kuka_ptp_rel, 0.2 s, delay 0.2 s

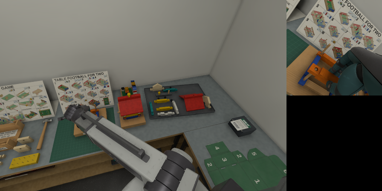R joints -19 82 71 -30 -56 53, 675 149 155, 1 0 -100, 92 -39 1, 13, tips 15 32 122, 23 59 122, 6 61 123, -8 29 63, -17 31 56. Torso joints 713. Base. Head -36 46. Camera 19 125 912, 56 -40 -72, -58 -81 0

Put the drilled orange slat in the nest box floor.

PTP_REL {A1 0.04, A2 -2.15, A3 3.8, A4 -0.81, A5 1.86, A6 1.33}
GRIP(0.0)
